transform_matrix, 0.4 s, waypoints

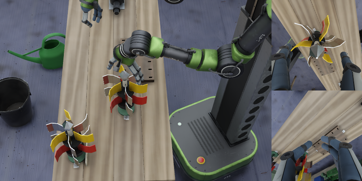R 543 -401 267, -4 6 -100, -86 -50 0, 23, tips 0 -21 145, 12 20 147, -12 20 147. L 529 -58 275, 0 0 -100, 61 -79 0, 126, tips 0 75 146, 12 -74 147, -12 -74 147. Base. Camera 873 844 1543, -23 -52 -82, -91 41 -1
right matrix: 0.502 -0.864 -0.036 0.543 -0.862 -0.503 0.058 -0.401 -0.068 0.002 -0.998 0.267; gripper: 0.023; thumb: 0.000 -0.021 0.145; index: 0.012 0.020 0.147; middle: -0.012 0.020 0.147
left matrix: 0.792 0.610 0.004 0.529 0.610 -0.792 0.002 -0.058 0.004 0.000 -1.000 0.275; gripper: 0.126; thumb: 0.000 0.075 0.146; index: 0.012 -0.074 0.147; middle: -0.012 -0.074 0.147
base: 0.000 0.000 0.000

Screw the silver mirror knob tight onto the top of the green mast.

right matrix: 0.502 -0.864 -0.036 0.543 -0.862 -0.503 0.058 -0.401 -0.068 0.002 -0.998 0.266; gripper: 0.024; index: 0.012 0.020 0.146; middle: -0.012 0.021 0.147
left matrix: 0.793 0.610 0.004 0.529 0.610 -0.793 0.002 -0.058 0.005 0.001 -1.000 0.275; gripper: 0.107; thumb: 0.000 0.055 0.150; index: 0.012 -0.056 0.152; middle: -0.012 -0.057 0.152
base: 0.000 0.000 0.001
